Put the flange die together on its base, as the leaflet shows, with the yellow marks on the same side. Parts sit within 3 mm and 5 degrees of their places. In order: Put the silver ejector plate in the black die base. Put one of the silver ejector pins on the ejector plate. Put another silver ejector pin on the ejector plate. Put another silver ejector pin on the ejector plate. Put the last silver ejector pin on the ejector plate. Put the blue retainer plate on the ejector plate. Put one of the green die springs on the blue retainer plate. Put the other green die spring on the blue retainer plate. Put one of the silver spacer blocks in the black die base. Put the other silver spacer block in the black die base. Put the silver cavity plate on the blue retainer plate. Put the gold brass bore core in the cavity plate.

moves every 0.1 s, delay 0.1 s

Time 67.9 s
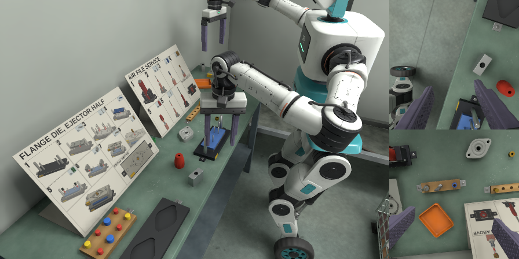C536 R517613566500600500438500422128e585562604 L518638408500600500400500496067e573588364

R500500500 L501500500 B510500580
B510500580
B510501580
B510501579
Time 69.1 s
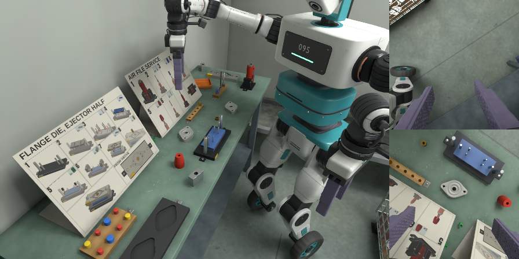C536 R483613474500600500500500400128e511562544 L582638351500600500424500435067e654588351

B504500536
B504500529
B503500521
R500500500 B502500513
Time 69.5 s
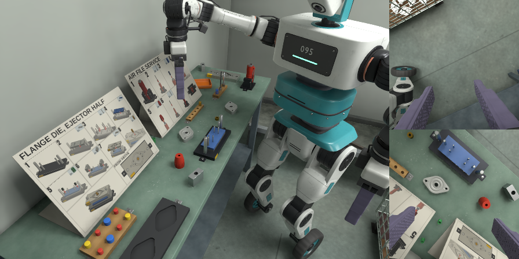C536 R483613458500600500511500401128e504562530 L595638347500600500432500427067e667588354

R500500502 L499500501 B501500506
hold
hold
hold
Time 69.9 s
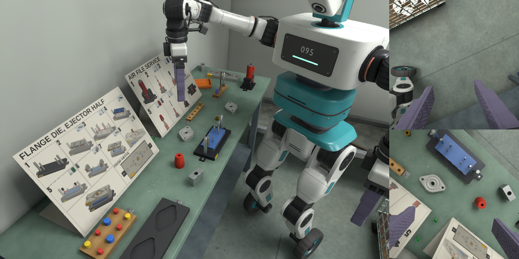C536 R483613456500600500512500401128e502562527 L597638347500600500433500426067e669588355

hold
R497504501500505500460
R495508502500511500460
R493512503500515500460
R491513503500516500500
